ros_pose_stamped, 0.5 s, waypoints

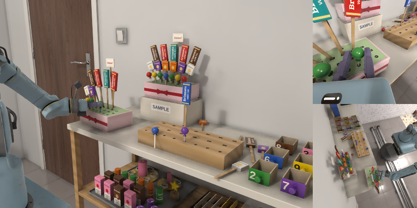R 614 314 109, 83 -56 -1, -55 -82 15, 31. Base. Camera -96 -557 391, 76 60 -25, 62 -78 1
pose: {position: {x: 0.6136, y: 0.3143, z: 0.1087}, orientation: {x: 0.694, y: -0.158, z: 0.655, w: 0.254}}
gripper: {position: 0.0309}
base: {forward: 0.0000, left: 0.0000, turn_left: 0.000}

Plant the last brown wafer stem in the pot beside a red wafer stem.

pose: {position: {x: 0.5967, y: 0.3242, z: 0.1096}, orientation: {x: 0.694, y: -0.158, z: 0.655, w: 0.254}}
base: {forward: 0.0000, left: -0.0001, turn_left: 0.000}
